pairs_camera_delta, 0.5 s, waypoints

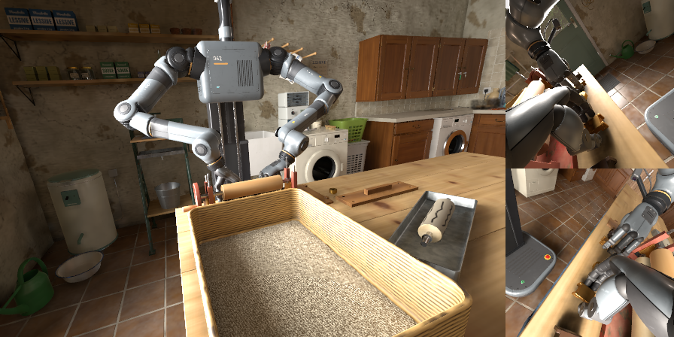R -94 115 856, -15 97 19, 94 8 32, 33, tips 17 22 123, 26 71 125, 6 72 125, -15 72 121. L 67 91 907, 0 97 26, 95 -8 31, 33, tips 16 -22 124, 26 -71 124, 6 -72 125, -15 -72 121. Base. Camera 1163, -6 -96 -28

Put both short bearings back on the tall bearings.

R: position x=+0 y=+1 z=+0 rotation rx=+0.4 ry=-0.4 rz=-0.6 grip=-25 thumb thumb_x=+0 thumb_y=+8 thumb_z=+0 index index_x=+0 index_y=-6 index_z=+0 middle middle_x=+0 middle_y=-8 middle_z=+0 ring ring_x=+1 ring_y=-10 ring_z=+0 | L: position x=+0 y=+0 z=+0 grip=-26 thumb thumb_x=+0 thumb_y=-9 thumb_z=+0 index index_x=+0 index_y=+9 index_z=+0 middle middle_x=+0 middle_y=+10 middle_z=+0 ring ring_x=+0 ring_y=+9 ring_z=+0 | base forward=+0 left=+0 turn_left=+0.0
